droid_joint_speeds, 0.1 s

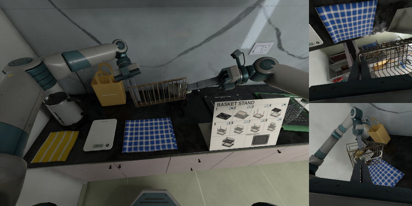R joints 81 68 -78 117 143 -45 -7, 522 -155 1226, 5 93 -36, 57 -32 -75, 3. L joints 91 28 -91 79 136 -98 60, 540 88 1138, -64 -32 -69, 19 -95 26, 5. Torso joints 804. Base. Head 0 46. Camera 137 -2 1530, 69 0 -72, 0 -100 0

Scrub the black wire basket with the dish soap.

[0.36, 0.12, -0.10, 0.14, -0.51, -0.21, 0.65, 1.00, -0.04, 0.02, -0.01, 0.12, -0.03, 0.17, 0.15, 1.00, 0.000, 0.000, 0.000, 0.00, 0.00, 0.00]
